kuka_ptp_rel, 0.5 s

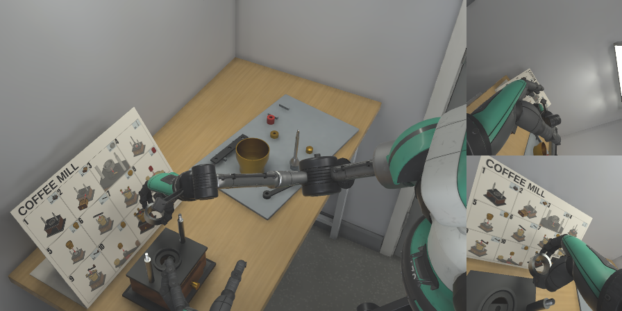R joints 50 26 -31 92 1 -93 68, 641 -259 165, 23 -2 -97, 69 -70 17, 47, tips 15 14 125, 24 76 126, 6 76 125, -10 43 56, -22 42 51. L joints 27 23 -5 121 79 -51 71, 499 56 396, -4 -98 17, -99 6 12, 96, tips 15 12 123, 21 -106 124, 4 -106 125, -13 -107 122, -28 -104 102. Torso joints 249. Base. Camera 448 534 1096, 1 -73 -69, -100 -1 0

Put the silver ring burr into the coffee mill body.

R: PTP_REL {A1 3.14, A2 -7.25, A3 -5.09, A4 -4.18, A5 4.02, A6 -8.99, A7 -4.00}
R: GRIP(32.3)
L: PTP_REL {A1 0.03, A2 -0.02, A3 -0.08, A4 0.01, A5 -0.10, A6 0.02, A7 0.05}
